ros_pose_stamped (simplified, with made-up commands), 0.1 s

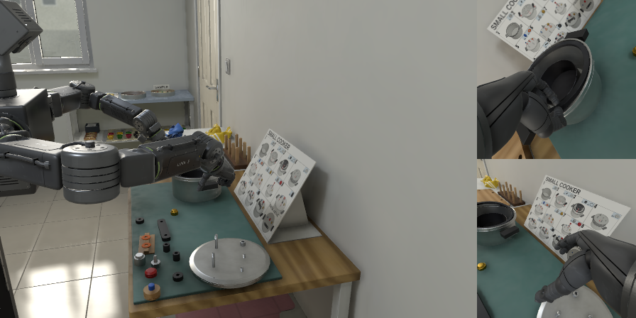R 565 -118 202, -22 45 -87, 91 42 0, 75, tips 13 -4 104, 20 83 105, 6 83 105, -8 34 55, -18 33 50. L 490 296 108, 0 0 -100, -94 33 0, 0, tips 14 -30 90, 16 -45 93, 5 -38 53, -9 -36 47, -18 -35 43. Base. Camera 375 -1097 624, 24 91 -33, 97 -26 0
right_pose: {position: {x: 0.5647, y: -0.1177, z: 0.2021}, orientation: {x: -0.518, y: -0.815, z: -0.138, w: 0.220}}
right_gripper: {position: 0.0750}
right_thumb: {thumb_x: 0.0127, thumb_y: -0.0043, thumb_z: 0.1044}
right_index: {index_x: 0.0200, index_y: 0.0833, index_z: 0.1053}
right_middle: {middle_x: 0.0058, middle_y: 0.0832, middle_z: 0.1054}
right_ring: {ring_x: -0.0080, ring_y: 0.0341, ring_z: 0.0553}
right_little: {little_x: -0.0182, little_y: 0.0331, little_z: 0.0496}
left_pose: {position: {x: 0.4901, y: 0.2956, z: 0.1083}, orientation: {x: -0.578, y: 0.816, z: 0.001, w: 0.001}}
left_gripper: {position: 0.0000}
left_thumb: {thumb_x: 0.0143, thumb_y: -0.0299, thumb_z: 0.0902}
left_index: {index_x: 0.0156, index_y: -0.0454, index_z: 0.0926}
left_middle: {middle_x: 0.0054, middle_y: -0.0376, middle_z: 0.0530}
left_ring: {ring_x: -0.0086, ring_y: -0.0358, ring_z: 0.0467}
left_little: {little_x: -0.0183, little_y: -0.0348, little_z: 0.0427}
base: {forward: 0.0000, left: 0.0000, turn_left: 0.000}

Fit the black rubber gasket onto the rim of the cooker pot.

right_pose: {position: {x: 0.5646, y: -0.1178, z: 0.2022}, orientation: {x: -0.518, y: -0.815, z: -0.138, w: 0.221}}
right_gripper: {position: 0.0748}
right_thumb: {thumb_x: 0.0127, thumb_y: -0.0046, thumb_z: 0.1044}
right_index: {index_x: 0.0199, index_y: 0.0837, index_z: 0.1053}
right_middle: {middle_x: 0.0058, middle_y: 0.0830, middle_z: 0.1054}
right_ring: {ring_x: -0.0080, ring_y: 0.0342, ring_z: 0.0548}
right_little: {little_x: -0.0181, little_y: 0.0331, little_z: 0.0496}
left_pose: {position: {x: 0.4902, y: 0.2960, z: 0.1084}, orientation: {x: -0.578, y: 0.816, z: 0.001, w: 0.001}}
left_gripper: {position: 0.0002}
left_thumb: {thumb_x: 0.0153, thumb_y: -0.0339, thumb_z: 0.0882}
left_index: {index_x: 0.0166, index_y: -0.0414, index_z: 0.0896}
left_middle: {middle_x: 0.0054, middle_y: -0.0377, middle_z: 0.0551}
left_ring: {ring_x: -0.0090, ring_y: -0.0353, ring_z: 0.0472}
left_little: {little_x: -0.0183, little_y: -0.0348, little_z: 0.0437}
base: {forward: -0.0001, left: 0.0000, turn_left: 0.000}
